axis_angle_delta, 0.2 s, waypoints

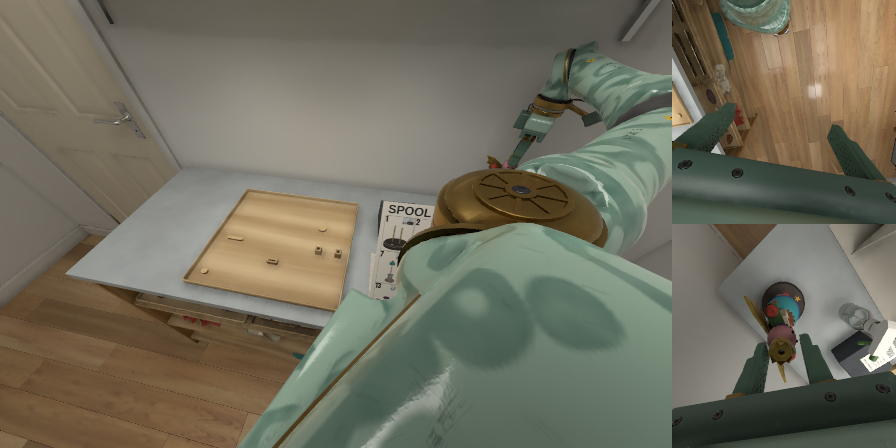R 5 -799 264, -1 0 -100, 4 100 0, 37. L 349 264 376, 0 0 -100, 0 100 0, 110. Base. Head -55 48. Camera 95 -65 602, 38 -55 -74, -82 -57 0

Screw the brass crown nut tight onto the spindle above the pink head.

right position: 0.0 -0.1 0.1; rotation: 0.01 0.00 1.00 25.9
left position: 0.0 0.0 0.0
base: 0.0 0.0 0.0
